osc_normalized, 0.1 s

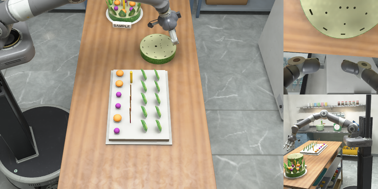R 855 -162 142, 37 -5 -93, 30 95 6, 36, tips 0 -31 158, 30 122 159, 0 28 160, -30 122 159. Base. Camera 182 -1234 1293, 25 55 -80, 92 -40 1

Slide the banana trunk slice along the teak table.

[0.081, 0.034, -0.056, -0.002, -0.017, -0.014, 0.53, 0.000, 0.000, 0.000, 0.000, 0.000, 0.000, 0.000, 0.000, 0.000, 0.000, 0.000, 0.000, 0.000, 0.000, 0.000]
